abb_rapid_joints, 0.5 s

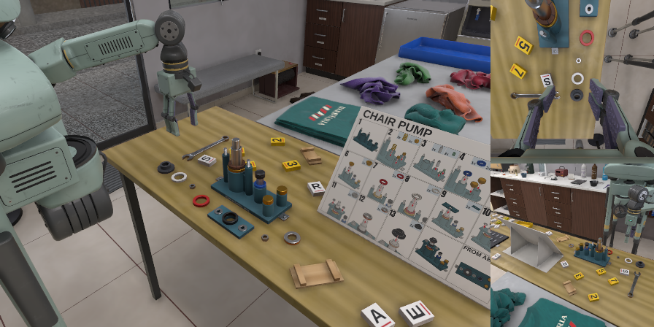R joints -86 111 64 116 60 102 52, 576 137 186, 0 0 -100, -100 -1 0, 59. Torso joints 579. Base. Camera 107 -588 598, 58 61 -54, 71 -70 -2
MoveAbsJ [-85.6,110.6,64.4,115.7,59.7,102.1,51.5], vmax, fine, tool0;
g_MoveTo 59.0;
Set_torso [578.6];
Set_base [0.0,0.0,0.0];

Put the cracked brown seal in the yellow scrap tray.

MoveAbsJ [-84.4,112.2,62.9,113.2,57.9,103.7,51.4], vmax, fine, tool0;
Set_base [0.0,0.1,0.0];
